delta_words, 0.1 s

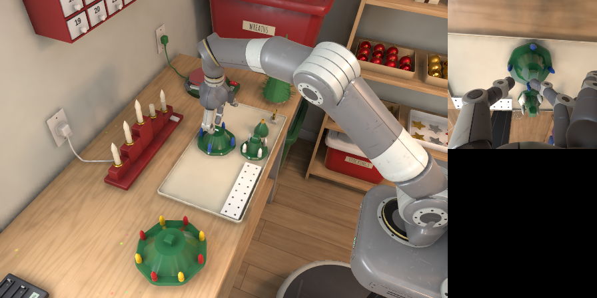R -8 776 874, 2 100 2, 38 -2 93, 30, tips 0 -28 175, 30 123 159, 0 25 178, -30 120 161. Camera 896, 2 72 70, 100 -3 0

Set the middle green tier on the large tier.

R right 6 down 4 away 25 tipaway 0 open 1t500500500i500502498m500500500r500505495
